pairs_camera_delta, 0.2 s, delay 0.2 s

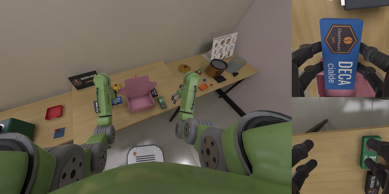R 276 19 806, 0 52 85, -95 27 -17, 82, tips 18 -49 147, 18 49 147, -18 49 147, -18 -49 147. L -255 34 786, 0 52 85, -26 -82 50, 48, tips 18 32 146, 18 -32 147, -18 -32 147, -18 32 147. Base. Camera 1646, 0 -52 -85

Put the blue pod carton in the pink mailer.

R: position x=-58 y=+4 z=+18 rotation rx=+0.1 ry=-0.1 rz=+0.0 grip=-1 thumb thumb_x=+0 thumb_y=+0 thumb_z=+0 index index_x=+0 index_y=+0 index_z=+0 middle middle_x=+0 middle_y=+0 middle_z=+0 ring ring_x=+0 ring_y=+0 ring_z=+0 | L: position x=+105 y=-7 z=+22 rotation rx=-0.1 ry=+0.1 rz=+0.0 grip=-15 thumb thumb_x=+0 thumb_y=-11 thumb_z=-3 index index_x=+0 index_y=+16 index_z=-4 middle middle_x=+0 middle_y=+16 middle_z=-4 ring ring_x=+0 ring_y=-16 ring_z=-4 | base forward=+0 left=+0 turn_left=+0.0
